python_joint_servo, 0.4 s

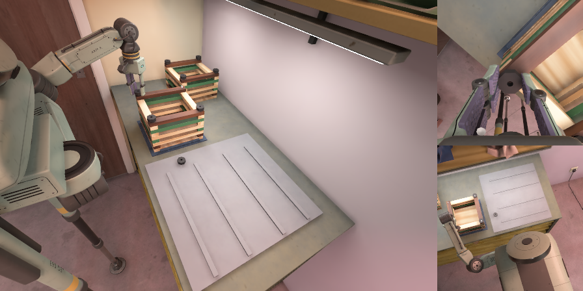R joints -106 109 70 89 -110 -109 -34, 489 428 190, 0 0 -100, 71 -71 0, 32. Torso joints 618. Base. Camera 357 -448 674, 41 59 -69, 87 -49 10
arm.servo_j([-1.850, 1.906, 1.225, 1.545, -1.914, -1.905, -0.595])
arm.gripper.move(0.032)
torso.move(0.618)
base.move(0.000, 0.000, 0.000)

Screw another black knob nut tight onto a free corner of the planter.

arm.servo_j([-1.854, 1.904, 1.223, 1.548, -1.915, -1.904, 0.259])
arm.gripper.move(0.022)
